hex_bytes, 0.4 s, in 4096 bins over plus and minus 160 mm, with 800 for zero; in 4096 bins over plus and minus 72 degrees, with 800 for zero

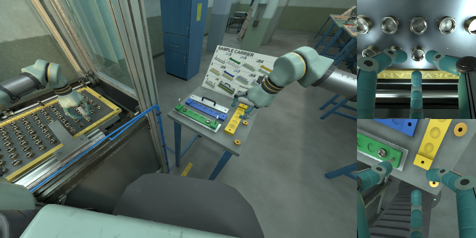R 289 373 389, -15 96 22, 67 27 -70, 48, tips 0 -47 147, 21 12 147, -21 12 147. L -497 452 441, 0 100 0, 11 0 99, 32, tips 0 24 146, 20 -12 146, -21 -12 146. Base. Head 8 47. Camera 533, 0 73 68, 100 0 0

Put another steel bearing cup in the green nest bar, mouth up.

800800800800800800A948008008008008008008008008007D58157FE800800800C6F800800800800800800800800800800800800800800
